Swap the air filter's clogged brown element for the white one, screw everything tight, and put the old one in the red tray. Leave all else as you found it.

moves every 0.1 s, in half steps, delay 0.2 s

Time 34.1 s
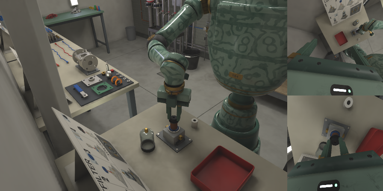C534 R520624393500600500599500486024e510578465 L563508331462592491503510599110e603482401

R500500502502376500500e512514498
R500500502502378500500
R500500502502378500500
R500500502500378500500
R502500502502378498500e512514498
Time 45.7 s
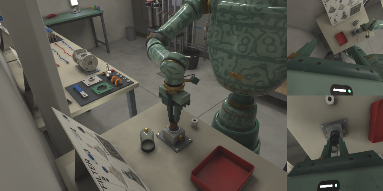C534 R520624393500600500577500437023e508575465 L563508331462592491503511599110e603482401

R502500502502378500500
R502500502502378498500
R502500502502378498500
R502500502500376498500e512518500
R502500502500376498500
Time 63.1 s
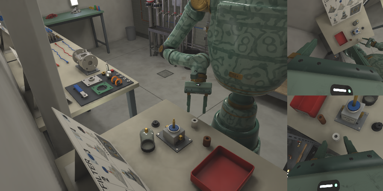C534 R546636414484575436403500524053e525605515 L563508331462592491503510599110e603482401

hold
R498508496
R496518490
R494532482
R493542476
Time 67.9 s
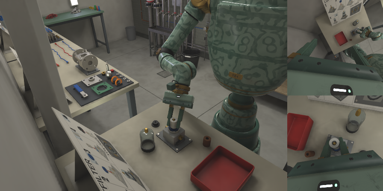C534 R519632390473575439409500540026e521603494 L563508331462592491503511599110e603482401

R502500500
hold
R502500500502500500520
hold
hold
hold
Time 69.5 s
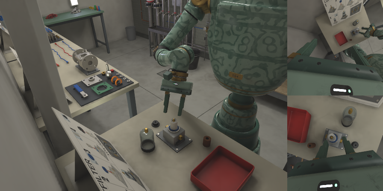C534 R517622400482590461408499539046e515597490 L563508331462592491503511599110e603482401

R437560562548498481500
R453560547540498483500
R469550533530498487500
R484532518518500494500
R496516508
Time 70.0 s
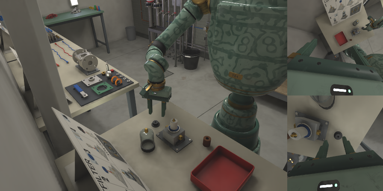C534 R503636414499600497407500537046e510591488 L563508331462592491503511599110e603482401

R502504502502500500500
R502502500
hold
hold
hold
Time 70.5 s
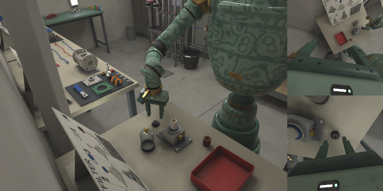C534 R503639415500600500407500537046e510591487 L563508331462592491503511599110e603482401

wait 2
R500510502498494500500
R500524502498486500500
R500538502500482500500
R500544500500480500500
R500536500500486500500
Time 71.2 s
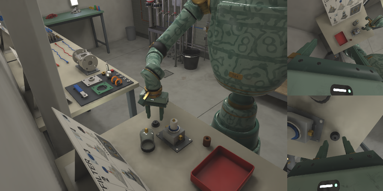C534 R502643415500600500404500529046e512593487 L563508331462592491503511599110e603482401

R502520500498494500500e512512502
R502506500
hold
hold
R500500500500500500469
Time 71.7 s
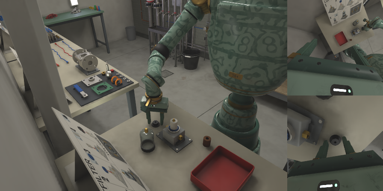C534 R503649415500600499403500523046e514596487 L563508331462592491503511599110e603482401

hold
hold
hold
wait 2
R500488500500494502500
R500472500500488502500
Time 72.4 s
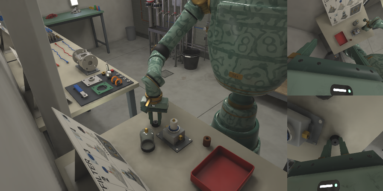C534 R503649415500600499403500523025e514596487 L563508331462592491503511599110e603482401

R504446496500474500500
R510422492502458498500
R516406482502446500500
R523404471500440500500
R535412455500436498500
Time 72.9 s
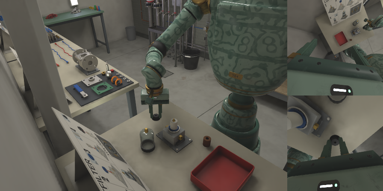C534 R504633413499600499400499494025e509590485 L563508331462592491503511599110e603482401

R547428445502436498500
R554454435502438500500e520482423
R556478431500440500500
R545500443500448500500
R531512463498462500500
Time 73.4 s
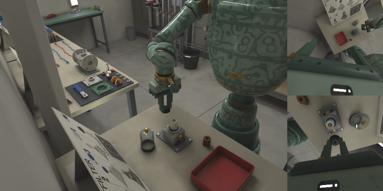C534 R516618398500600500419500441025e511583468 L563508331463592491503511599110e603482401

R518516484498478500500
R506510494
R500504500
R500502502500500500500
hold
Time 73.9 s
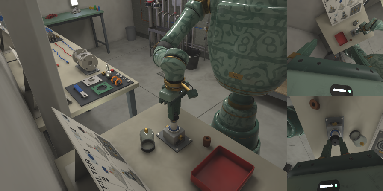C534 R520621393500600499432499426025e516585463 L563508331462592491503511599110e603482401

hold
R500500500
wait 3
R502502500
R502504500
R502504500
R500504500500498500500
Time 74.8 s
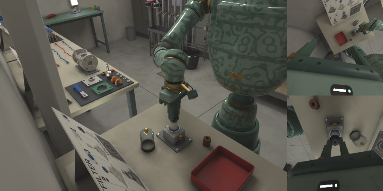C534 R520621393500600499432499426025e516585463 L563508331462592491503511599110e603482401

R500506500
R502508500
R502508500
R502510500
R500506500
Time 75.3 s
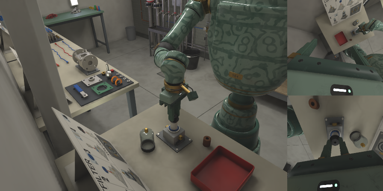C534 R520623393500600500433500426025e517586463 L563508331462592491503511599110e603482401

hold
hold
hold
R500504500498550500500
R500504500498600500500e496498502
R500504500500622500500
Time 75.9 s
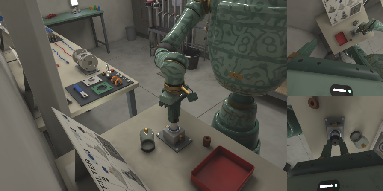C534 R520624393500600500430500428024e516586464 L563508331462592491503511599110e603482401

R500504500500624500500
R500504500498624500500
R500504500500624502500e494496502
R500504500500624500500
R500504500500624500500
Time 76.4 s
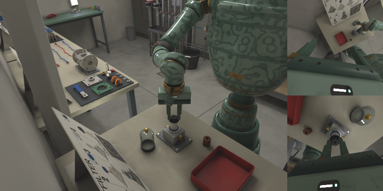C534 R520624393500600499404500529024e514583464 L563508331462592491503511599110e603482401

R500504500500624500500
R500504500500624500500e494494502
R500504500500624500500
R500504500500624500500
R502504500500624500500
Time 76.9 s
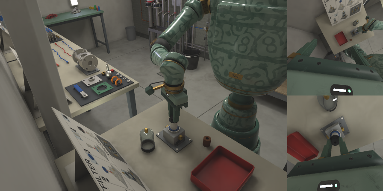C534 R520624393500600499484501599024e512581464 L563508331462592491503511599110e603482401

R502504500500624500500e494492502
R502504500498624500500
R502504500498624500500
R502504500500624500500
R502504498500624500500e496492500
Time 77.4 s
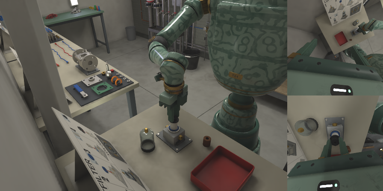C534 R520624393500600499581501558024e509578465 L563508331462592491503511599110e603482401

R502504498500624500500
R502504498498624500500
R500504498498624500500
R500504498498624500500
R500504498500624500500e496492500
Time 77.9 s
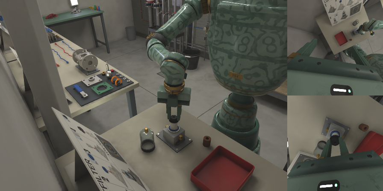C534 R520624393500600499588500452024e507574465 L563508331462592491503511599110e603482401

R500504498500624500500
R500504498498624500500
R500504498498616500518
R500504498498576500500
R500500498498522500500
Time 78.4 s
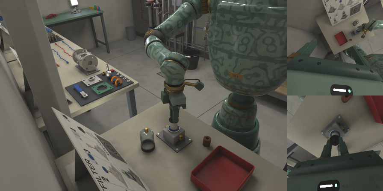C534 R520624393500600500496500400029e506570464 L563508331462592491503511599110e603482401

R500496500500456500500
R500496502500406500500e508514502
R500498502500384500500
R500498502500380500500
R502498500500378500500
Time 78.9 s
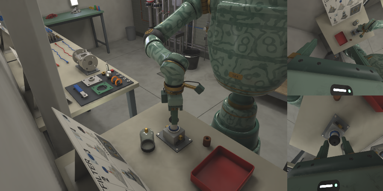C534 R520624393500600499518499402042e507572465 L563508331462592491503511599110e603482401

R502498500500378502500e508516498
R500498500500378502500
R500498502502378502500
R500498502502378500500
R500500502502378500500e512518500
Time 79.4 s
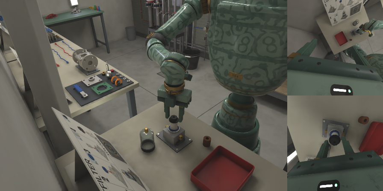C534 R520624392500600499596500472042e508575465 L563508331462592491503510599110e603482401

R500500500500378500500
R502500500500378500500
R502500500500380500500
R500500500500380502500
R500500502500378502500e510516500
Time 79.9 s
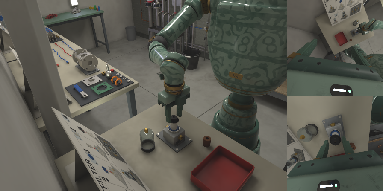C534 R520624393500600499567500574042e511579465 L563508331462592491503511599110e603482401

R502500502500378500500
R502498500500378500500
R500498500500378500500
R500500500500378500500e512514498
R500500500500378500500
